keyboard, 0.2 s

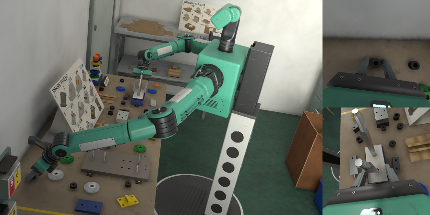R 12 912 1959, -3 81 -58, -100 1 6, 55. L -358 955 1155, -55 82 13, 23 0 97, 42. Base. Camera 1771, 7 46 89, 99 -15 0

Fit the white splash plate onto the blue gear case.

R> f8 x10
